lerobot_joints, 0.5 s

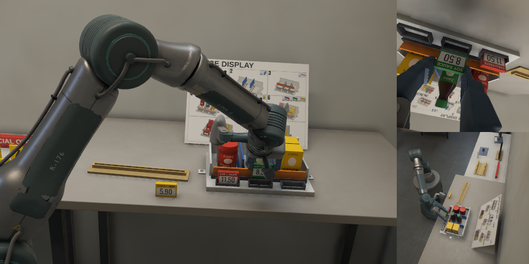R joints 92 27 97 57 46 -98, 159 -648 82, 59 -37 -72, 53 85 0, 55. Torso joints 22. Base. Camera -615 10 581, 78 -49 -38, -51 -86 5
{"j1.pos": 91.9, "j2.pos": 27.5, "j3.pos": 96.7, "j4.pos": 56.8, "j5.pos": 46.2, "j6.pos": -97.6, "grip.pos": 61, "t1.pos": 21.9, "forward.pos": 0.0, "left.pos": 0.0, "turn_left.pos": 0.0}

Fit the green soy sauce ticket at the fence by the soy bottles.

{"j1.pos": 91.7, "j2.pos": 27.6, "j3.pos": 96.4, "j4.pos": 56.5, "j5.pos": 46.3, "j6.pos": -97.1, "grip.pos": 53, "t1.pos": 21.9, "forward.pos": 0.1, "left.pos": -0.2, "turn_left.pos": 0.0}
